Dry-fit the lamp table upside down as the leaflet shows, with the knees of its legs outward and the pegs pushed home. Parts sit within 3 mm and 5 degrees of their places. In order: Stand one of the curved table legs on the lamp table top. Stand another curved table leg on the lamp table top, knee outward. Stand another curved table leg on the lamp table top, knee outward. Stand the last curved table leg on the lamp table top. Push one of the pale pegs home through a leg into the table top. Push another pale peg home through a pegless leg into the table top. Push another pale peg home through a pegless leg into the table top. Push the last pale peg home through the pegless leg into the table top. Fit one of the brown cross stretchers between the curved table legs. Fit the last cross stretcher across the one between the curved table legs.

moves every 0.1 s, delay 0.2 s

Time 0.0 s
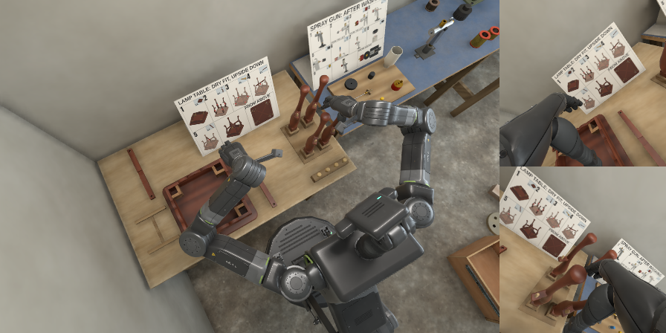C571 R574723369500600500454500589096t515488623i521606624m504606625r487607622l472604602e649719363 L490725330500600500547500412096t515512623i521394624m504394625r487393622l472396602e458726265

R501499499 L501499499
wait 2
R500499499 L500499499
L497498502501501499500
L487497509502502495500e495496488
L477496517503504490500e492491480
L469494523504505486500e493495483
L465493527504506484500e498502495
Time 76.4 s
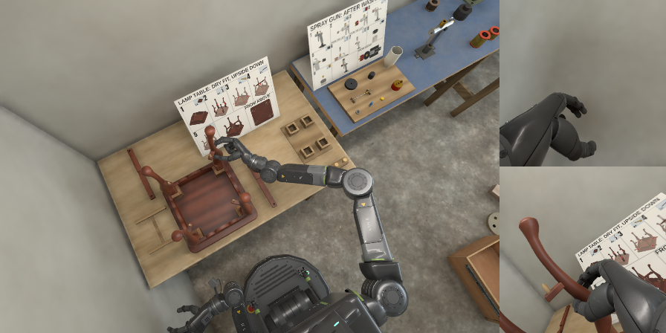C571 R468742346402516491488480597023t516527624i524565626m506566625r490543556l478542551e587716306 L433775196410543492521558579054t515488625i524419626m506418626r490460566l479461560e506793149

R500504498
R500504497
R500504497
R500504497
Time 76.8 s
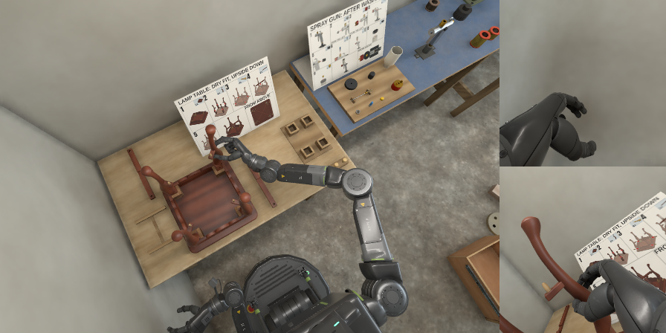C571 R468744346402515491488480597023t516527624i524565626m506566625r490543556l478542551e587718306 L433775196410543492521558579054t515488625i524419626m506418626r490460566l479461560e506793149

R500503497
R500503498
R500504498
R500505499
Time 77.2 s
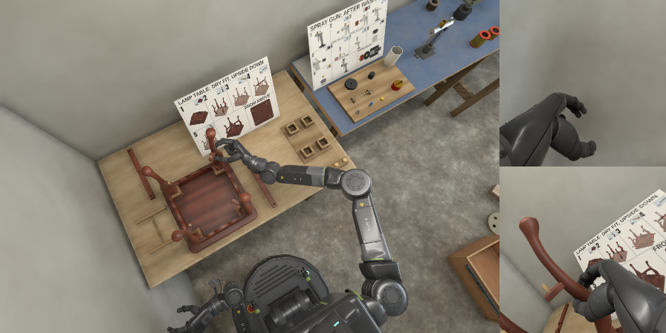C571 R467746345402515491488480597023t515527624i524564626m506566625r490543556l478542551e586719306 L433775196410543492521558579054t515488625i524419626m506418626r490460566l479461560e506793149

R500505499
R500504499
R500504499
R501504500
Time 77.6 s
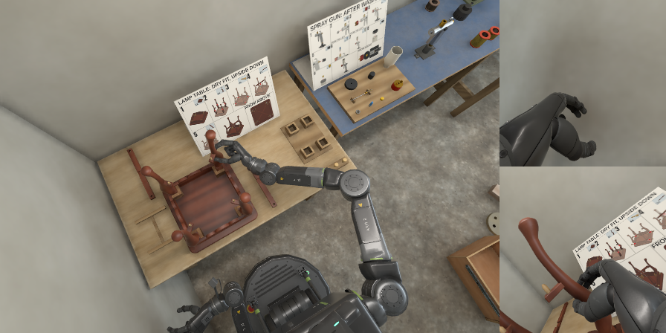C571 R467748345402516491488480597023t515527624i524564626m506566625r490543556l478542551e586721305 L433775196410543492521558579054t515488625i524419626m506418626r490460566l479461560e506793149

R501504500
R501504499
R500504499
R500503499
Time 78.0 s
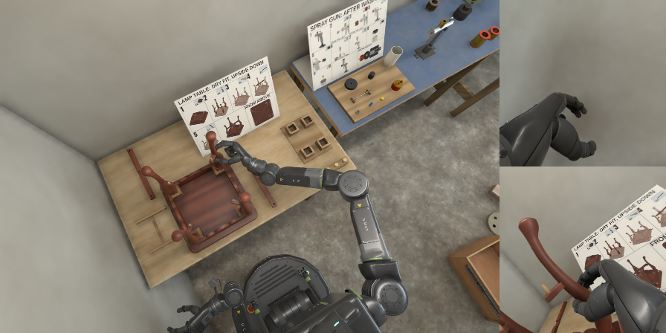C571 R467751345402516491488480597023t515527624i524564626m506566625r490543556l478542551e586723305 L433775196410543492521558579054t515488625i524419626m506418626r490460566l479461560e506793149

R500503499
R501503499
R501502499
R501501500
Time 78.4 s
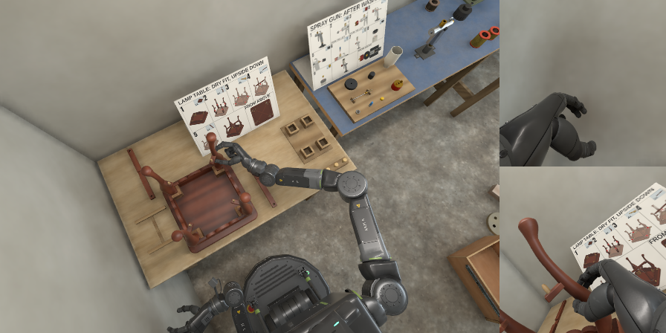C571 R467753345402516491488480597023t515527624i524564626m506566625r490543556l478542551e585724305 L433775196410543492521558579054t515488625i524419626m506418626r490460566l479461560e506793149

R500500500
hold
hold
Rt501518495i499491497
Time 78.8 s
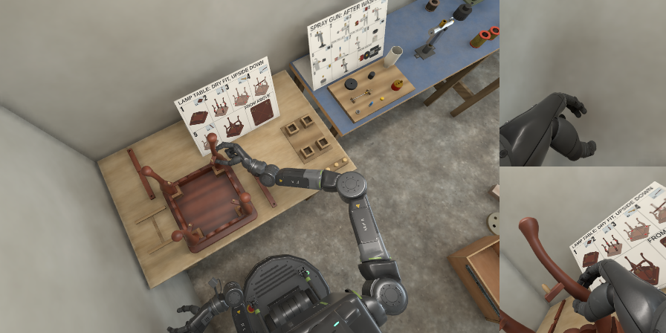C571 R467754345402515491488480597023t515527624i524564626m506566625r490543556l478542551e585725305 L433775196410543492521558579054t515488625i524419626m506418626r490460566l479461560e506793149

Rt500508498i500496499m500496499
Rt500499500i500501500m500501500
hold
Rt500499500i500502500m500502500
Rt500499500i500502500m500502500
Rt500497500i500504500m500504500
Rt500491500i500510500m500509500r500498503l501498502
Rt500488500i500513500m500512500r500497504l501497503
Rr500498506l500499504
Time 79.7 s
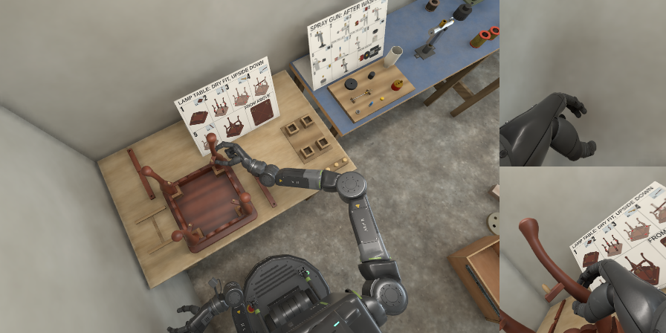C571 R467754345402516491488480597032t515523624i524569626m507571626r490543556l478542551e585725305 L433775196410543492521558579054t515488625i524419626m506418626r490460566l479461560e506792149

Rl500499503
hold
Rr500500502l501500502
R508498500r500500502l501500502
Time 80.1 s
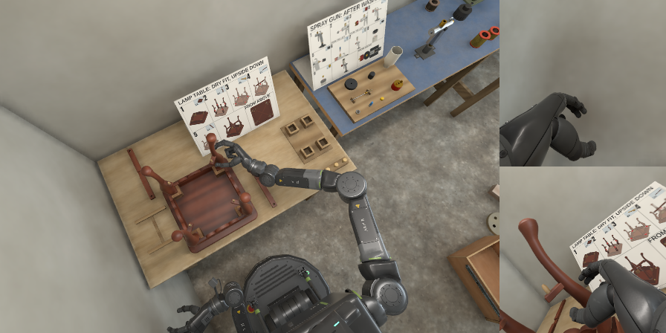C571 R467754345402516491488480597054t515512624i524581626m507581626r490540562l478539556e585725305 L433775196410543492521558579054t515488625i524419626m506418626r490460566l479461560e506793149

R517496501r500500502
R523494502r500500502l500500502
R524494501
R517496500l500500502
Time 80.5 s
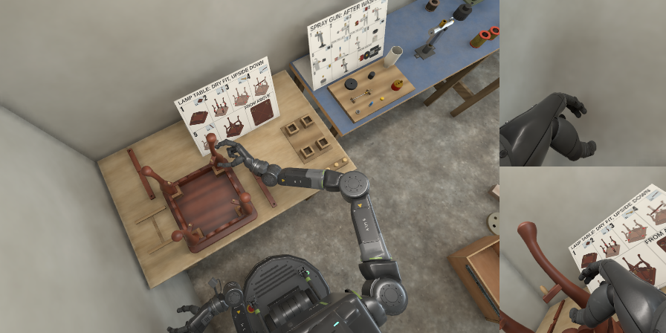C571 R472753346402516491488480597055t515512624i524581626m507581626r490540565l479539558e591724306 L433775196410543492521558579054t515488625i524419626m506418626r490460566l479461560e506793149

hold
R501499499
hold
hold
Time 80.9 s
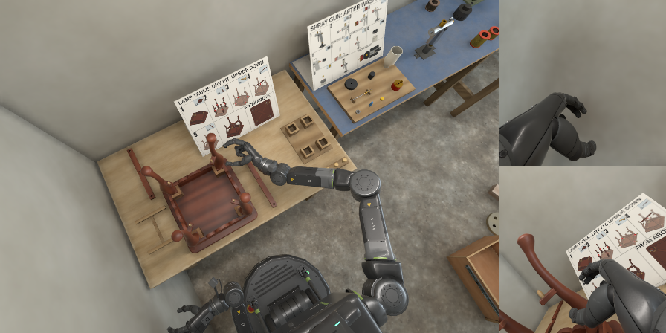C571 R478752346402515491488480597055t515512624i524581626m507581626r490540566l478539560e595723306 L433775196410543492521558579054t515488625i524419626m506418626r490460566l479461560e506793149

hold
Ri500501500
Rt500497501i498505501m499493497
Rt500489501i496514501m498474484
Rt500481500i494520499m499465465
Rt501481498i494518497m501473458
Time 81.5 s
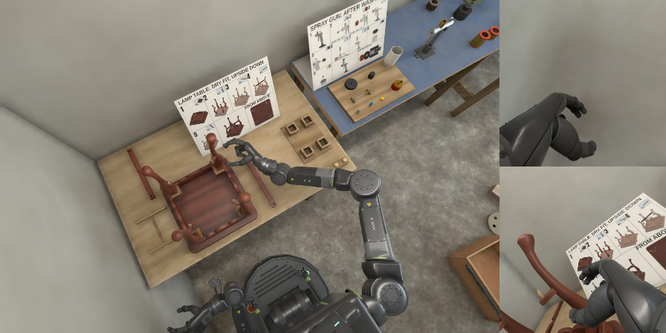C571 R478752346402515491488480597057t515507625i522588627m505570620r490540566l478539560e596723306 L433775196410543492521558579054t515488625i524419626m506418626r490460566l479461560e506793149

Ri495510497m501489468
Rt500494498m501499486
Rm500499494
Rm500499497
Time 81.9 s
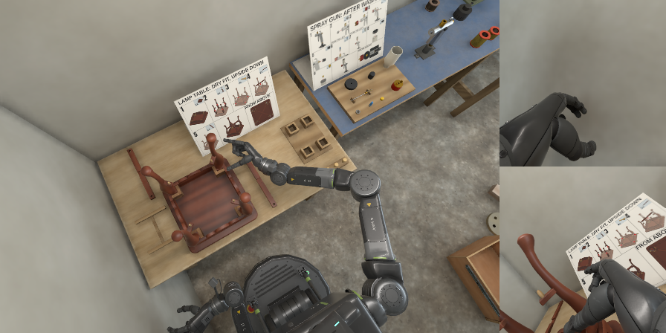C571 R478752346402516491488480597071t515489623i515605624m506544577r490540566l478539560e596723306 L433775196410543492521558579054t515488625i524419626m506418626r490460566l479461560e506793149

hold
R502498501497501502500
R507497504492503505500
R513495507485505510500
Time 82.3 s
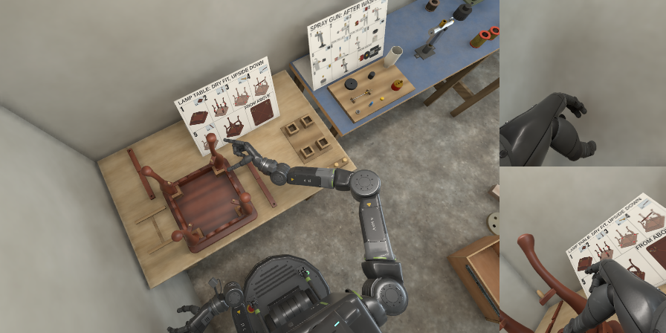C571 R478752346401514491489481598072t515487623i515606624m506543574r490540566l478539560e596723306 L433775196410543492521558579054t515488625i524419626m506418626r490460566l479461560e506793149

R520493512478507515500
R529492516471509519500
R538492521465511524500
R545492524461513528500
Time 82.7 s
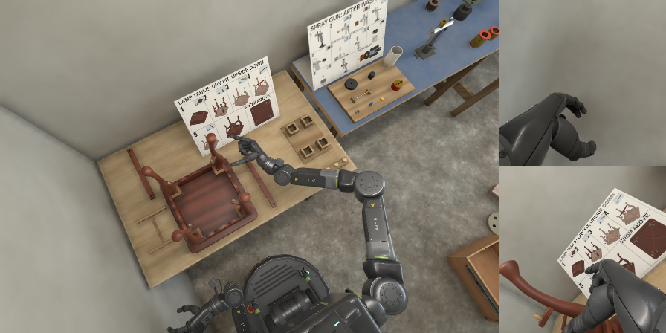C571 R487749352400492501500512599072t515487623i515606624m506543574r490540566l478539560e603726305 L433775196410543492521558579054t515488625i524419626m506418626r490460566l479461560e506793149

R554494525458515532500
R562495525455517537500
R569498524454518540500
R574499520454519543500
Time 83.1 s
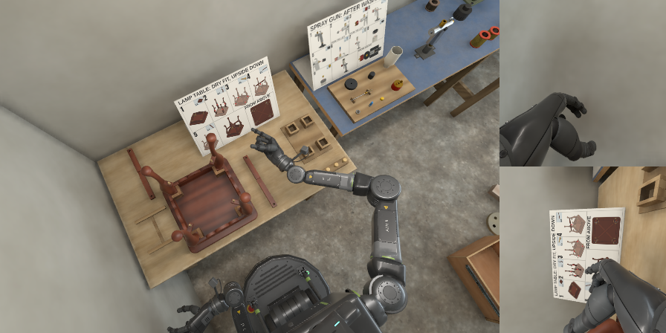C571 R510745364418458538499568573072t515487623i515606624m506543574r490540566l478539560e618730301 L433775196410543492521558579054t515488625i524419626m506418626r490460566l479461560e506793149

R576501513455521545500e545504478
R574501504457521545500e545501475
R569500495459521544500e544495473
R562497486461521543500e540489473
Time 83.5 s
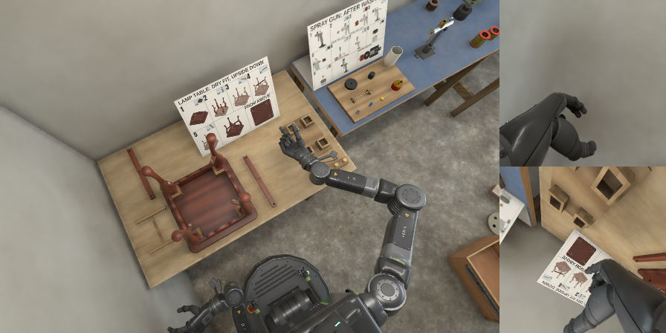C571 R545746372467462586458588522072t515487623i515606624m506543574r490540566l478539560e637731292 L433775196410543492521558579054t515488625i524419626m506418626r490460566l479461560e506792149

R553494478464521542500e538484472
R544492471466520539500e534480472
R534490466469518535500e529476473
R524489462471516531500e526474473
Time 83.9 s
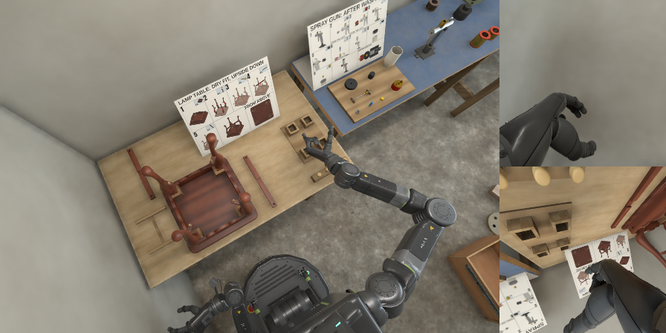C571 R571746363507508599415552502072t515487623i515606624m506543574r490540566l478539560e654725280 L433775196410543492521558579054t515488625i524419626m506418626r490460566l479461560e506792148

R516489460474515526500
R510489460476514522500
R504490462478512518500
R501492465481510515500e509477485 Le500500501
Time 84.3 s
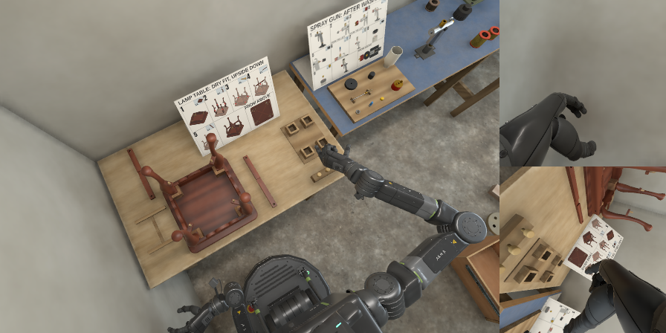C571 R579743346516550585402516510072t515487623i515606624m506543574r490540566l478539560e663713269 L433775196410543492521558579054t515488625i524419626m506418626r490460566l479461560e506792148

R499494470484508511500e506478487
R498496475487506508500e502483491
R497496482491505505500e502488494
R497498489494503503500
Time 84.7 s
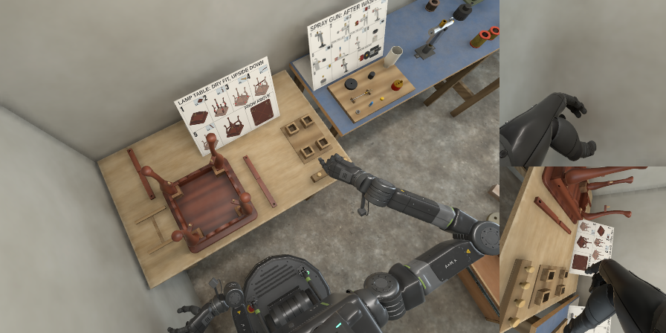C571 R580741331515572568402502520072t515487623i515606624m506543574r490540566l478539560e666704263 L433775196410543492521558579054t515488625i524419626m506418626r490460566l479461560e506792148

R498499495
hold
hold
hold
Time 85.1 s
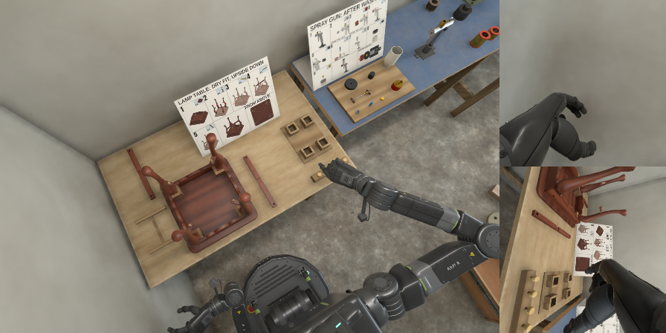C571 R579741328515576564403500523072t515487623i515606624m506543574r490540566l478539560e667702262 L433775196410543492521558579054t515488625i524419626m506418626r490460566l479461560e506792148

hold
R498500501
R497500502
hold
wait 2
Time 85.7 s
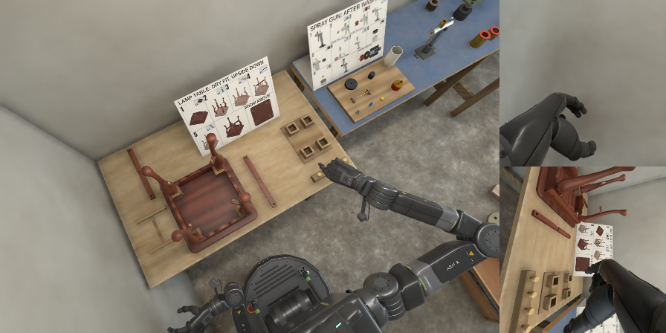C571 R579741328515576564403500523072t515487623i515606624m506543574r490540566l478539560e666703263 L433775196410543492521558579054t515488625i524419626m506418626r490460566l479461560e506792148

R507510507t500508502i500498501
R515520515t500514502i500492502
R522528521t500516501i500489501
R526532525t500512500i500488501
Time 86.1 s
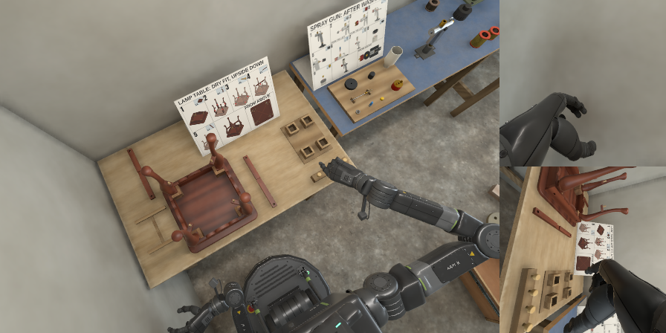C571 R582745331515576564403500523063t515494624i515602625m506543574r490540566l478539560e667700261 L433775196410543492521558579054t515488625i524419626m506418626r490460566l479461560e506792148

R529533528t500510500i500489500
R530531528t500512500i500488500
R529529527t500514500i500489500
R525528524t500512500i500489500
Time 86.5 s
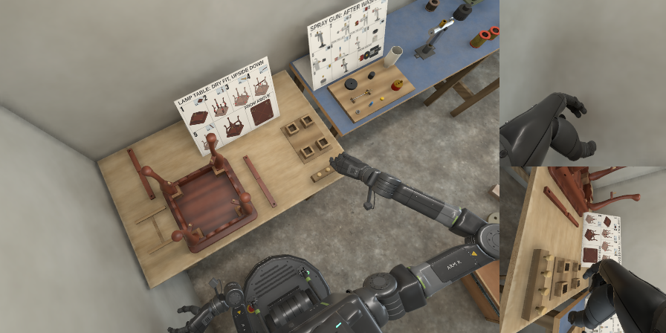C571 R595759343515576564403500523040t515510625i515586626m506543574r490540566l478539560e667698260 L433775196410543492521558579054t515488625i524419626m506418626r490460566l479461560e506792148

R515529515t500508500i500488500
R506527507t500500499i500496500
R501517502t501508498i501490498m500500498r500500498l501500498
Rt500502500i500497500m500501500r500500501l501500500
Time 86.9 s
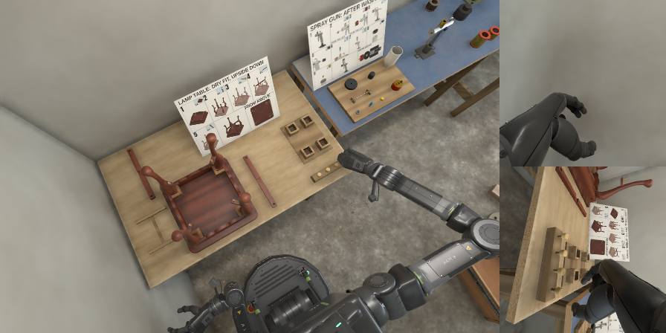C571 R603772350515576564403500522022t515522624i515573626m506543574r490540566l478539560e666702263 L433775196410543492521558579054t515488625i524419626m506418626r490460566l479461560e506792148

Rt500504500i500493499m500501500r500500499l500500499
Rt500498501i499501501m500500501r500500501l500500501
Rm500500501
hold
R499504501499501500500t500499500
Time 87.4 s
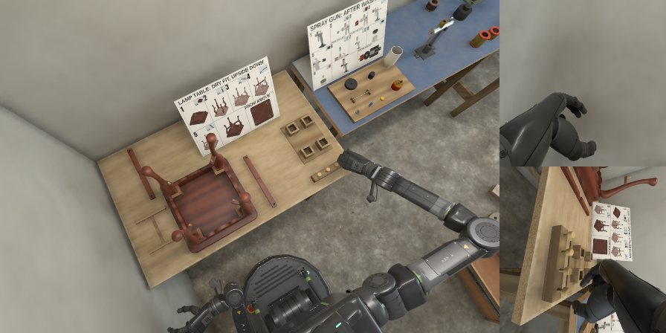C571 R603773350515576564403500523018t515524624i515570626m506543574r490540566l479539559e666703263 L433775196410543492521558579054t515488625i524419626m506418626r490460566l479461560e506792148

R499512501
R499517500500500499500
R498516500
R498510500t500506500i500493500
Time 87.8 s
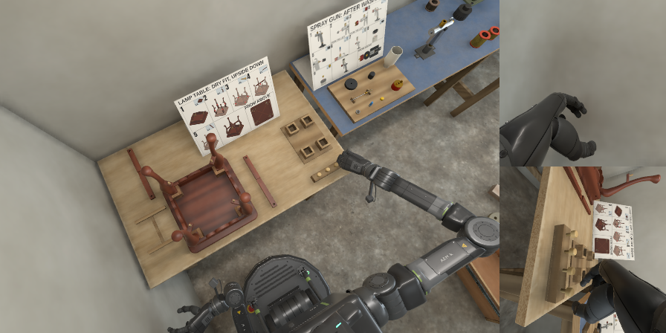C571 R603778350515576563403500523019t515523624i515570626m506544574r490540566l479539560e666705264 L433775196410543492521558579054t515488625i524419626m506418626r490460566l479461560e506792148

R499505500t500511500i501488500
Rt500512500i501487500
Rt500507500i501493499
Rt500501499i500496498
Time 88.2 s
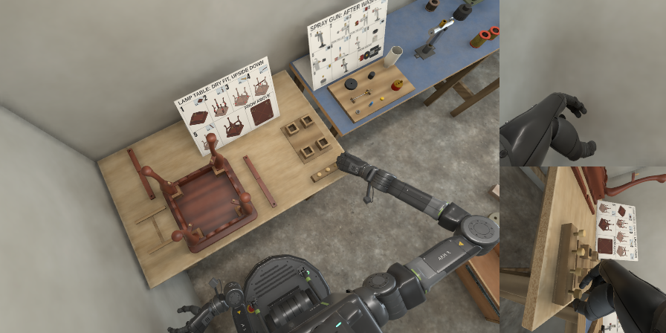C571 R603781350515576563403501523006t515532625i516561626m506544574r490540566l479539560e666707265 L433775196410543492521558579054t515488625i524419626m506418626r490460566l479461560e506792148

Rt501507497i502489496m500500498r500500498l500500498
R499497500t502515495i503484495m500500497r500500497l501500497
R499492500t502518494i503484494m500500497
R499487500i502484494m500500497r500500497l501501497
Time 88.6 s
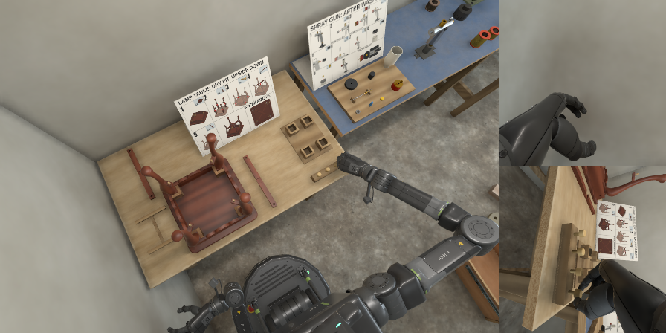C571 R603781350515576563403501523005t515531624i517558625m506544573r490540564l479539558e666707265 L433775196410543492521558579054t515488625i524419626m506418626r490460566l479461560e506792148

R499485500m500500497r500500497
R499482500m500500497l500500498
R499478500m500500497r500500497l500500498
R498481500
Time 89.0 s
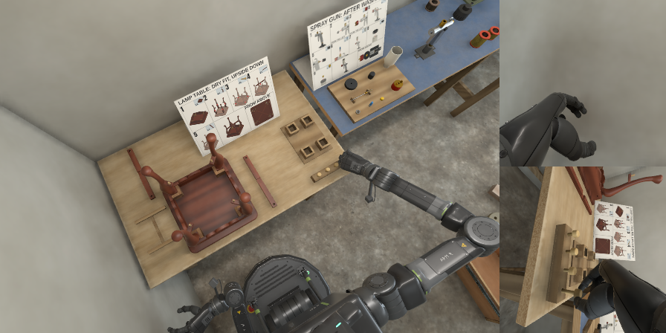C571 R603775350516576563403501523004t515532624i516558625m506544569r490540561l479540555e666703264 L433775196410543492521558579054t515488625i524419626m506418626r490460566l479461560e506792148

Rm500500497r500501497l500501498
R499498500
R499499500m500500497r500501498l500501498
hold
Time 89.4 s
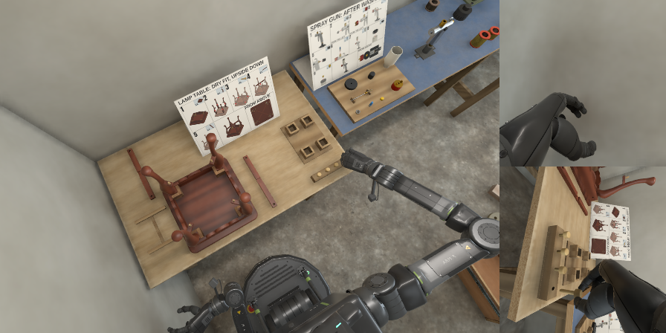C571 R603770350516576563403501523004t515532624i516558625m506544566r490541558l479540553e666701263 L433775196410543492521558579054t515488625i524419626m506418626r490460566l479461560e506792148

Rm500501497r500501499l500501499
R497498501499501501500
R486494508497502504500
R474490516494503508500r499502499
R464487521491505511500
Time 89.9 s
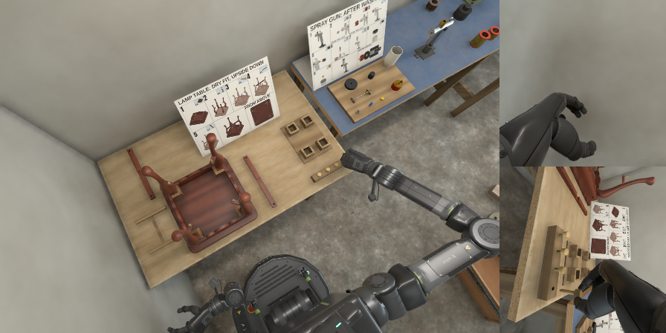C571 R602769350515577562403500524005t515532624i516558625m506545563r490542556l478541551e666703264 L433775196410543492521558579054t515488625i524419626m506418626r490460566l479461560e506792148

R459485523490506512500
R456484522489506513500e474555529
R455484520489505513500
R453484518489505513500
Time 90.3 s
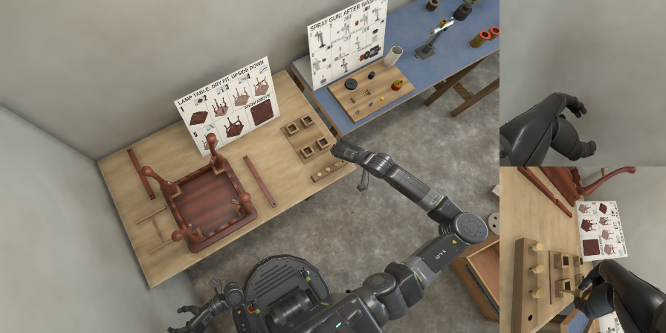C571 R587764359506586551406487532005t515532624i516558625m506545562r490543556l478542551e658725274 L433775196410543492521558579054t515488625i524419626m506418626r490460566l479461560e506792148

R453486514489505513500
R453488509488505512500
R452490504488505511500
R451493499487504511500
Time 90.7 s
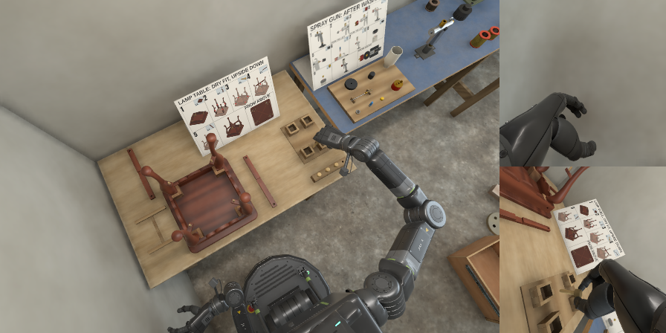C571 R566759365491593535412476542005t515532624i516558625m506545562r490543556l478542551e641738287 L433775196410543492521558579054t515488625i524419626m506418626r490460566l479461560e506793149

R451496494486503511500
R451499491486503511500
R451503490486503511500
R452509489486503511500
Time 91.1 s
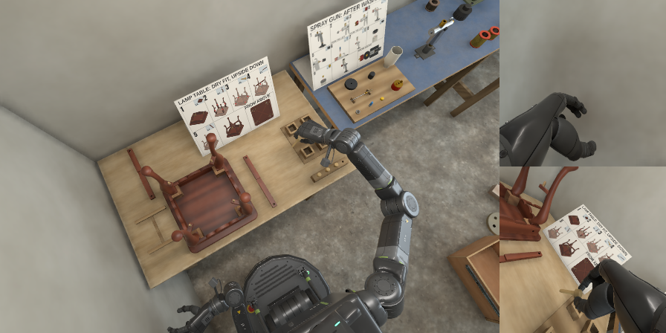C571 R545757364477596516420472552005t515532624i516558625m506545562r490543556l478542551e626743294 L433775196410543492521558579054t515488625i524419626m506418626r490460566l479461560e506793149

R453514490487503511500
R454520492488503512500
R456524494489504514500e474518497
R458527495490505514500
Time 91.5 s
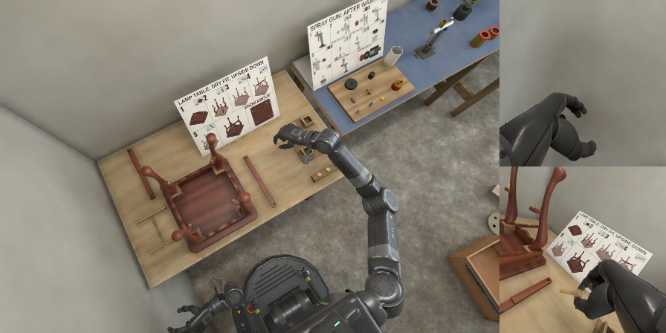C571 R523761359461592497427471562005t515532624i516558625m506545562r490543556l478542551e612749296 L433775196410543492521558579054t515488625i524419626m506418626r490460566l479461560e506793149

R459529497491506514500
R460530497491506515500
R463529497492506516500
R466526496493507515500
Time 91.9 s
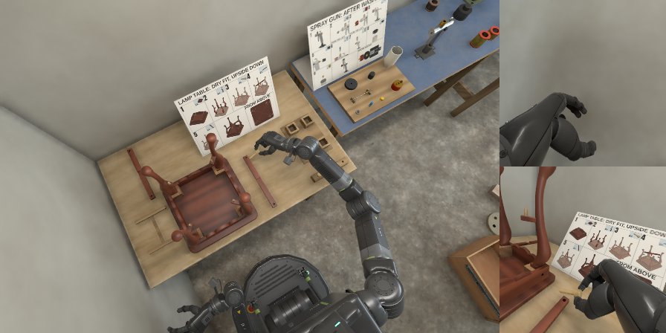C571 R504773357442581487438467571005t515532624i516558625m506545562r490543556l478542551e600758293 L433775196410543492521558579054t515488625i524419626m506418626r490460566l479461560e506792149

R468521494494507514500
R473513492496505512500
R480507492497504509500
R489502495498503505500
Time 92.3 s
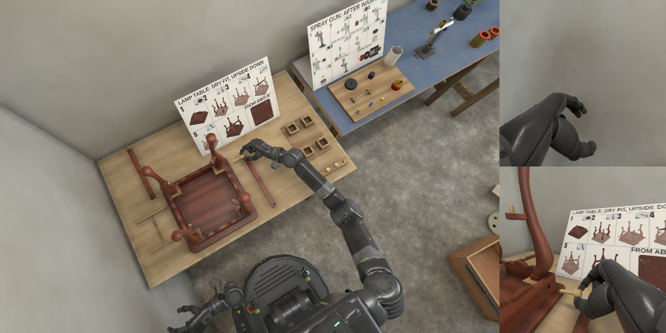C571 R489783355425565485453463580005t515532624i516558625m506545562r490543556l478542551e589767286 L433775196410543492521558579054t515488625i524419626m506418626r490460566l479461560e506792149

hold
R500499499
hold
hold
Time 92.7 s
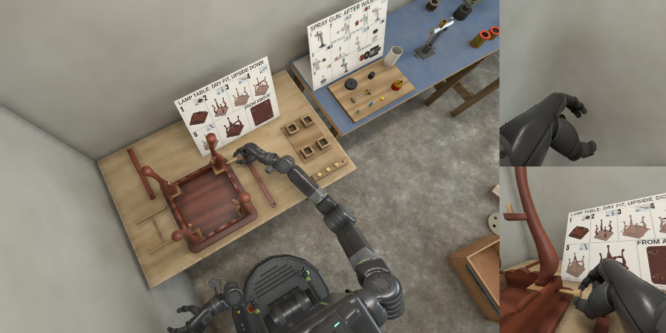C571 R485784354421559486458462582005t515532624i516558625m506545562r490543556l478542551e587768284 L433775196410543492521558579054t515488625i524419626m506418626r490460566l479461560e506792149

hold
R501498499
R501498498
hold
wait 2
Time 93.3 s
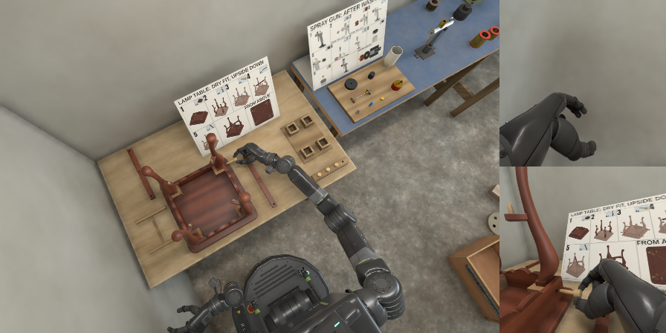C571 R485784353421559486458462582005t515532624i516558625m506545562r490543556l478542551e587769284 L433775196410543492521558579054t515488625i524419626m506418626r490460566l479461560e506792149

R500500499500499500500t503518494
R498501499500498500500
R496500498501498500500
R496499498
R497499498
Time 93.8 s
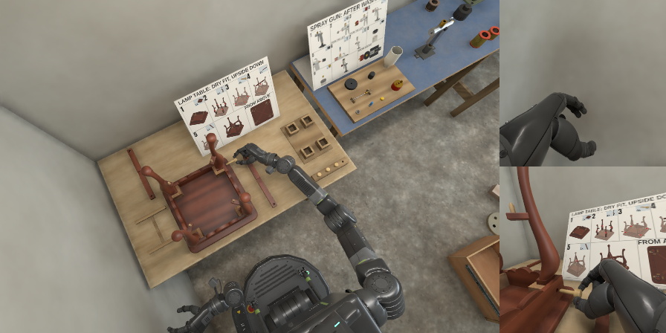C571 R485785353421559485456462581005t516532624i516558625m506545562r490543556l478542551e586768284 L433775196410543492521558579054t515488625i524419626m506418626r490460566l479461560e506792149

R497499498
R497499498
R497499498
R497499497
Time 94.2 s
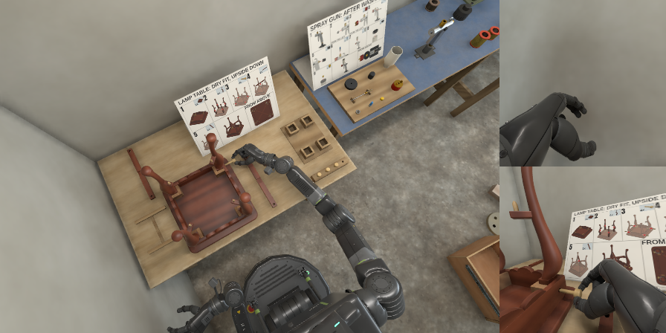C571 R483785352421560485456462581005t516532624i516558625m506545562r490543556l478542551e585768284 L433775196410543492521558579054t515488625i524419626m506418626r490460566l479461560e506792149

R496499497
R496499497
R496498497
R496498497
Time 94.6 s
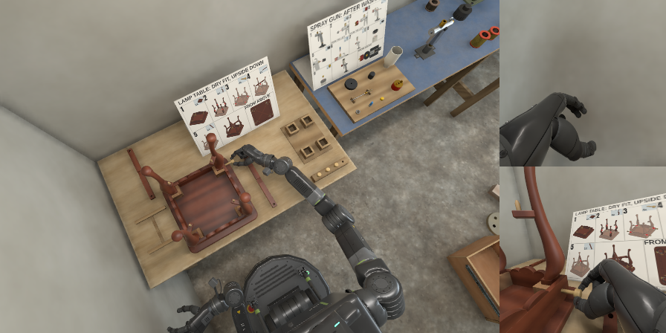C571 R482785351421560485456462581005t516532624i516558625m506545562r490543556l478542551e584769284 L433775196410543492521558579054t515488625i524419626m506418626r490460566l479461560e506792149

R496499497
R495499497
R495499497
R495499497
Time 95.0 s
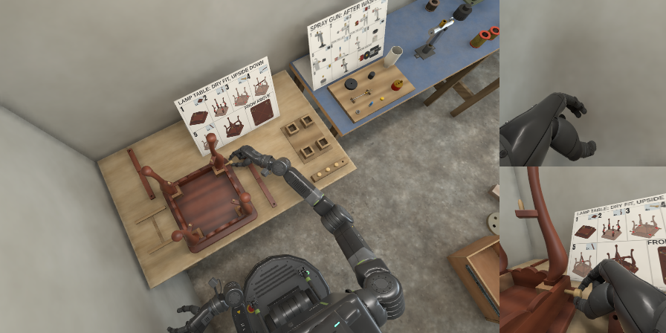C571 R480785350421560485456462581005t516532624i516558625m506545562r490543556l478542551e583769284 L433775196410543492521558579054t515488625i524419626m506418626r490460566l479461560e506792149

R496499497
R496499497
R495499497
R495499497
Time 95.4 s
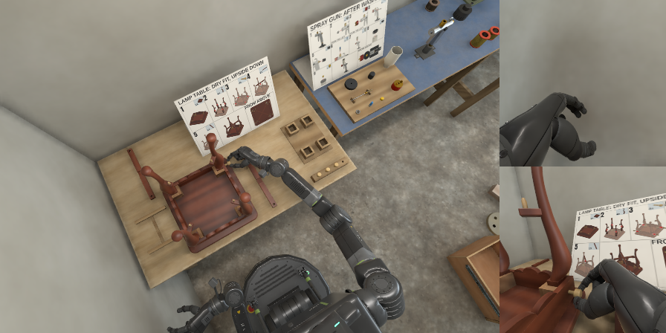C571 R478785349421560485456462581005t516532624i516558625m506545562r490543556l478542551e582769284 L433775196410543492521558579054t515488625i524419626m506418626r490460566l479461560e506792149

R496499497
R497499497
R497499498
R498499498
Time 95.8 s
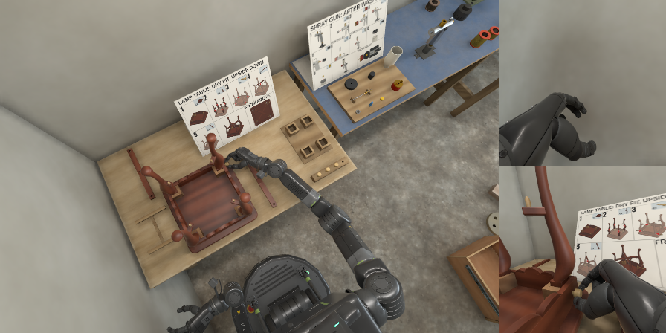C571 R476785348421560485456462581005t516532624i516558625m506545562r490543556l478542551e581769283 L433775196410543492521558579054t515488625i524419626m506418626r490460566l479461560e506792149

R498499498
hold
R499499499
R499499499
